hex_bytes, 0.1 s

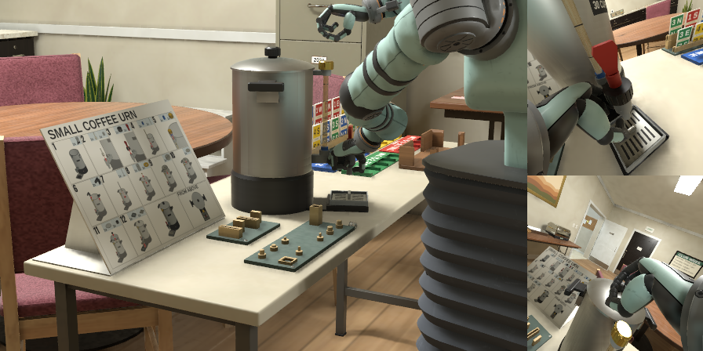R 136 145 1872, -55 79 -27, -83 -49 27, 0, tips 14 33 89, 17 43 91, 6 37 57. L 199 462 1905, 11 88 46, 96 2 -27, 13, tips 14 -22 91, 14 -57 92, 5 -37 62. Base. Camera 548, 0 24 97, 100 0 0

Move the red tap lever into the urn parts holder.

800800800800800800FFF800800800800800800800800800800800800800800800D6280080080080080080080080080080E7CD80F
